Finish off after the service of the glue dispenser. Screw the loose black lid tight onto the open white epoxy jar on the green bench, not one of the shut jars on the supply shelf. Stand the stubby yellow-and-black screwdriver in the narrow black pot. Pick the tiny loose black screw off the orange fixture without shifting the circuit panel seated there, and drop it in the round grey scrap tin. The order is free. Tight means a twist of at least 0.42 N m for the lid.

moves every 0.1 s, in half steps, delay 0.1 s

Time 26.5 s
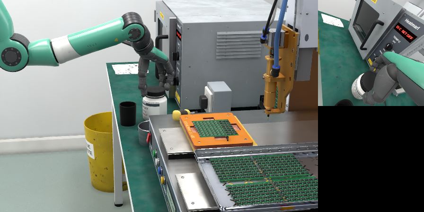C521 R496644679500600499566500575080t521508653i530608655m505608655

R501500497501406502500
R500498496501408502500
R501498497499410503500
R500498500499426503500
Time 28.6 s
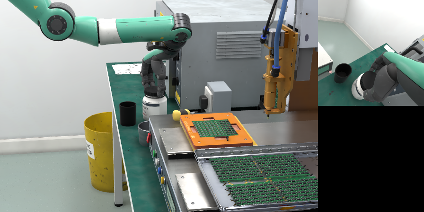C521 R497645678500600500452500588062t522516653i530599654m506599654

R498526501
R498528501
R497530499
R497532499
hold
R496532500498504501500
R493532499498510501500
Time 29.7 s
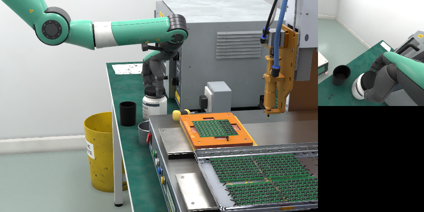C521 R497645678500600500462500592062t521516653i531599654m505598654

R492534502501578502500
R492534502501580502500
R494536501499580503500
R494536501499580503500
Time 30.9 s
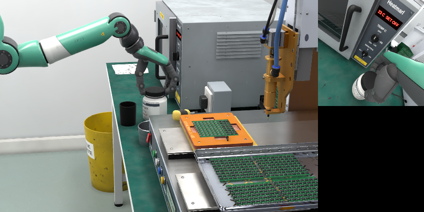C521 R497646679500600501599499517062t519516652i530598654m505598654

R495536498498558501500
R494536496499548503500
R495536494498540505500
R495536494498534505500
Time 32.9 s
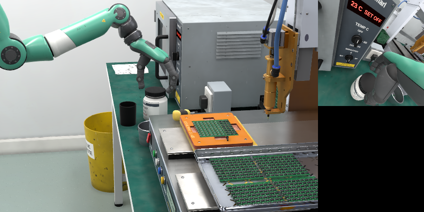C521 R498641678500600500594500467081t518508653i531609654m506610654

R500482500
Rt501500500
hold
hold
Rt501500501i499501501m500499500
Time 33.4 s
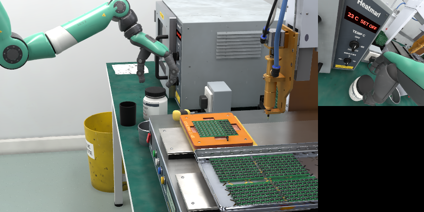C521 R498637678500600500594500467080t521508653i530608654m506608654

Rt501495501i498506501m500486497
Rt501487501i495512501m501459476
Rt500482499i493518498m502451453
Rt500484498i494512498m502464449
Ri496508498
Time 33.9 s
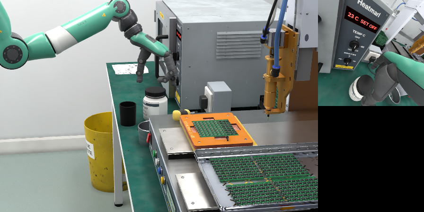C521 R498637678500600500594500467079t521496654i525621655m507568631

hold
Rm500499493
Rm500500495
hold
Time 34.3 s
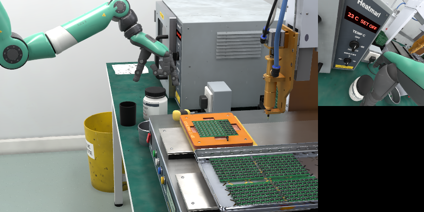C521 R498637678500600500594500467085t521486652i522629653m508554597

R500492496503500496500t500504501i500496501
R500476487509502491500t500510502i500490502
R500464467516506482500t500512501i500487501
R501460445523510469500t500513500i500486500
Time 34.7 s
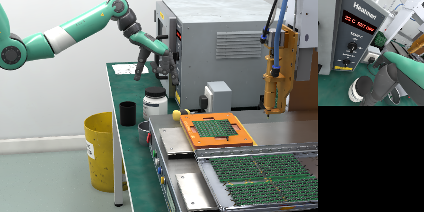C521 R498635678502600501594498467082t521488652i522627654m508554593

R501462427530512460500t500510500i500488500
R502468411531512457500t500511500i500487500
R505472398532510459500t500513500i500486500
R508476390530510460500t500511500i500488500
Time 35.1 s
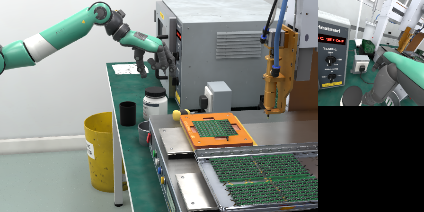C521 R500626662531593521588481457055t522505653i522607655m508554593

R510480385526510466500t500510500i500488500
R511482382522508476500t500509500i500495500
R516486382516508488500t500509500i500496500
R518488383510506502500t500499500i500498500
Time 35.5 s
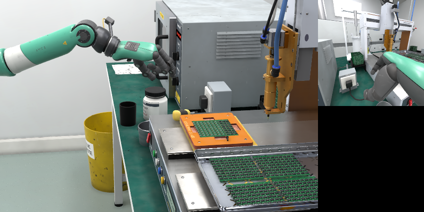C521 R503620638553577536580471447035t522518654i522593655m508554593

R521492384504504514500t501509498i502486498m500500497
R524496385500504520500t500502500i500497500m500500499
R523506399499506522500t500504500
R522514419499506522500t500506500i500496500
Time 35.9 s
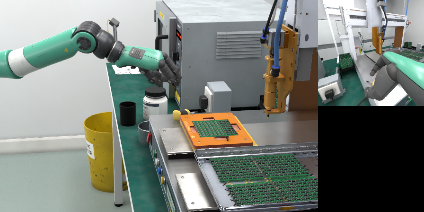C521 R508618613548578539580479443023t522526653i523585654m508554591

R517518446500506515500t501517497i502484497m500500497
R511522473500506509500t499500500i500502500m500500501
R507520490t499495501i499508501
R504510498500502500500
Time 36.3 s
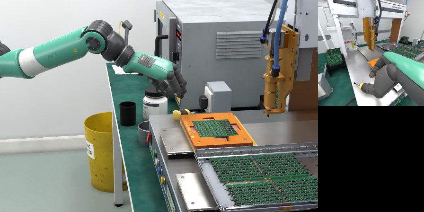C521 R511622600540583538579489440010t522536652i524578653m508554590

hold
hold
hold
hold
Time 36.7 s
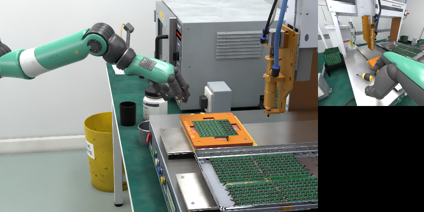C521 R512624600540583538579490439024t521527653i522589655m508554593

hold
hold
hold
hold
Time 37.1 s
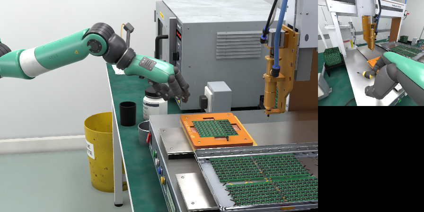C521 R512624600540583538579489439024t521527653i522589655m508554593

R505492502490500507500
R511484504481498516500
R522480510470498525500
R532482512462498531500
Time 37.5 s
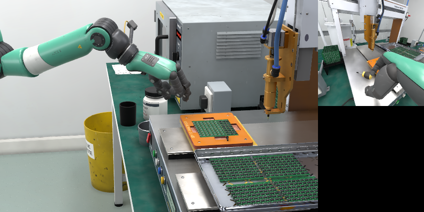C521 R512622600536588532580489440024t521527653i522589655m508554593

R541486516458498533500
R545490516458498533500
R551494518458498533500
R552498517457496531500
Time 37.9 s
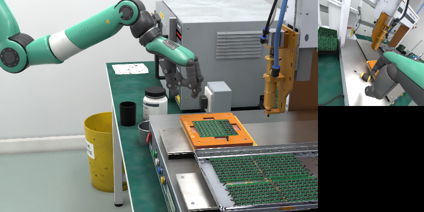C521 R520620602512599504583492444024t521527653i522589655m508554593

R552502517457496531500
R550506517457498531500
R544512515458498533500
R536514512459498530500
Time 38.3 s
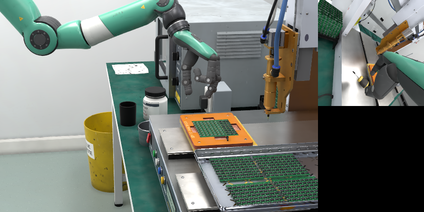C521 R529620604491597476585495448024t521527653i522589655m508554593

R526514508467496524500
R516514506475496518500
R507512501482498513500
R503510501488498508500
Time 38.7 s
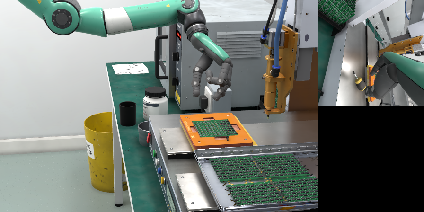C521 R535622605472582450587499450024t521527653i522589655m508554593

hold
hold
hold
R497502495511498490500
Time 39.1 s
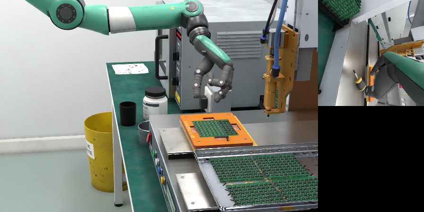C521 R535624604468577444587500451024t521527653i522589655m508554593

R492500488523496483500
R484500481530492475500
R484500479537490470500
R481500478539490466500
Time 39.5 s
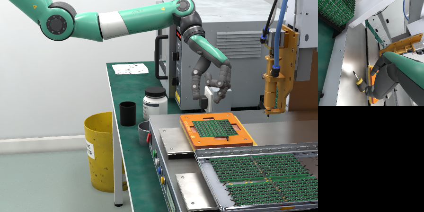C521 R535624603480587455589496454024t521527653i522589655m508554593

R483500477541490465500
R483504477542488467500
R483504477541488465500
R483506477541490465500
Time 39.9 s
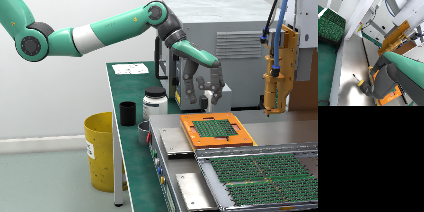C521 R532625600504598479590488458024t521527653i522589655m508554593

R483506477540490468500
R487504482534492473500
R491504486524494480500
R493504490516496486500
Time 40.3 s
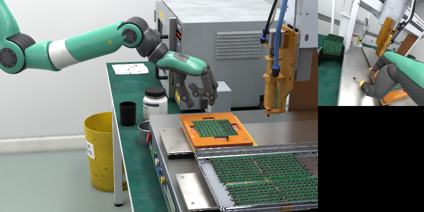C521 R529625596530595512589477461024t521527653i522589655m508554593

R497502493511498490500
hold
hold
hold
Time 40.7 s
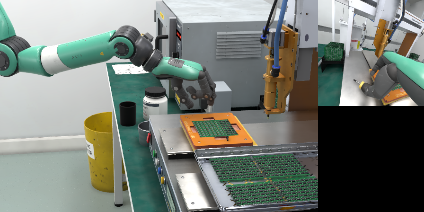C521 R529626595536591521588474461024t521527653i522589655m508554593

R503514501500498500500
R505526502
R505534502500498500500
R506536504
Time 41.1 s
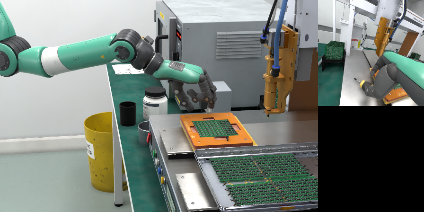C521 R529629595536591521588474461024t521527653i522589655m508554593

R506534504
R504526505
R504520503
R503514501
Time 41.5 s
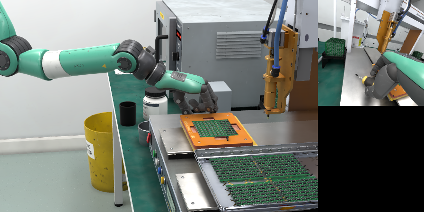C521 R531635596536591522589474462025t521527653i522589655m508554593

hold
R501510502
hold
hold
R501506502500500500500t499506500i500496500
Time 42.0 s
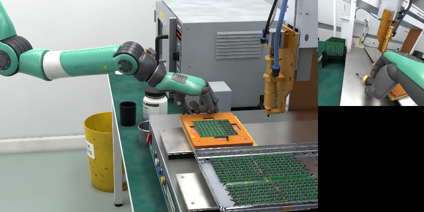C521 R531637596536591522589474462024t522527653i522589655m508554593

R501502502
Ri500496500
Rt500505500i500495500
Rt500501500i500499500
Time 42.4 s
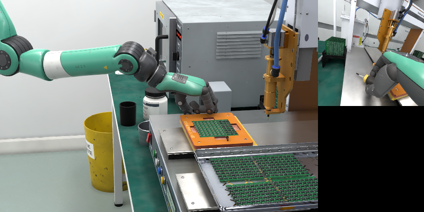C521 R531637596536591522589474462017t521532653i522586655m508554593

R500498500t501506498i501493498m500500498
R498488501t501513497i502487497m500499496
R499474503t502517495i503483495
R497454508i502485496m500500496
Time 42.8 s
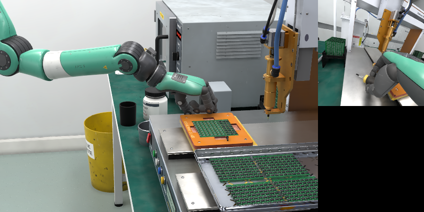C521 R531637596536591522589474462015t521533653i523584654m508554592

R493438514498498501500t502517496i502484496m500500496
R484440523485490505500m500500496
R478450533470480507500m500500496
R467462548462474509500m500500496
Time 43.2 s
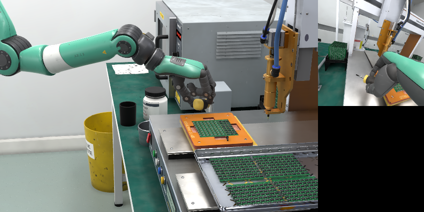C521 R529625599534592518590473466013t521535653i523584654m508554586

R456472562459472511500
R445480576457472511500m500500496
R437486587459472512500
R432492591461474512500
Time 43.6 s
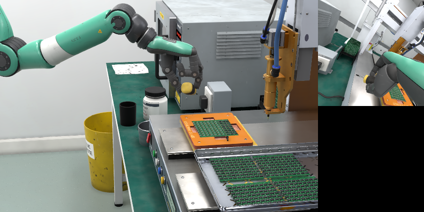C521 R519618612526596495596473493013t521535653i523584654m509554582

R430498592461474512500m500502499
R430504595461474512500
R428508596463474511500
R427512594463474511500
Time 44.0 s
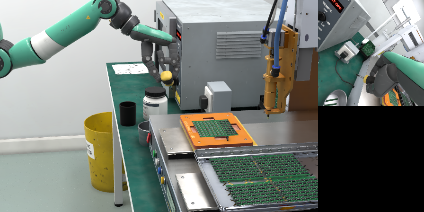C521 R504617631522593470597483519014t521535653i523584654m508555579

R429518593461474512500
R430522592459474512500
R433526589459474512500
R440532579459472512500
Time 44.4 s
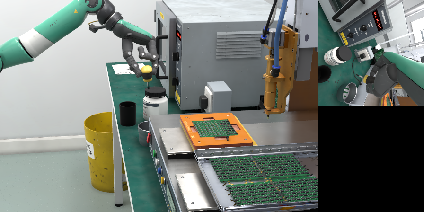C521 R488620650524582448592499540014t521535653i523584654m508556579

R449536566459472512500
R466530545467478509500
R480526527475484507500
R488522517486490507500
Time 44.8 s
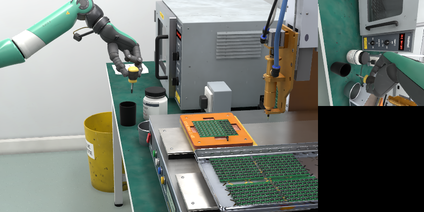C521 R477626664530566431582519554014t521535653i523584654m508556579

R493518510493494503500
R498510505
R499504503
hold
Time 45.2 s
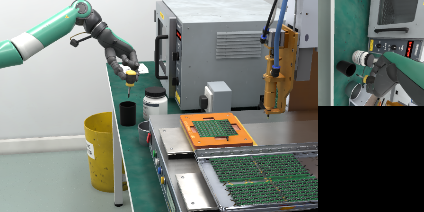C521 R475630666532561428578526557014t521535653i523584654m508556579

hold
R496512502504496494500
R491526504505494487500
R485544505505492482500
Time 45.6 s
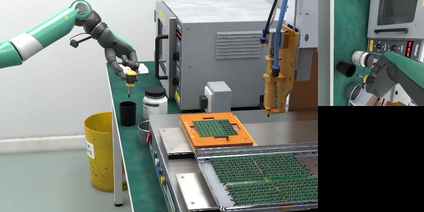C521 R476630666533561428578525557014t521535653i523584654m508556579

R485556505506490480500
R486560502506490480500
R488558503505492482500
R491548504503494488500
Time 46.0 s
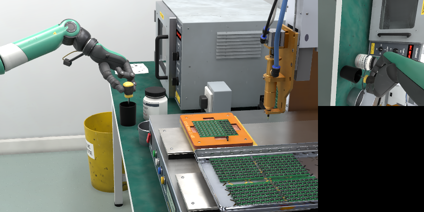C521 R473640667545559433577512562014t521535653i523584654m508556579

R495534503503496492500
R497522499
R499512498
hold
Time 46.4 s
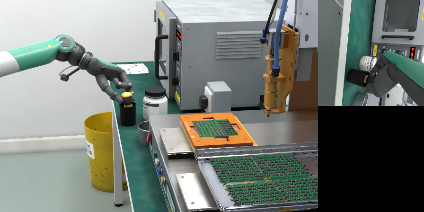C521 R472650668552556436576504565014t521535653i523584654m508556579

hold
R500500500
hold
Rt502512497i501487497
Rt501504499i501496499
Rt500499500i500501500
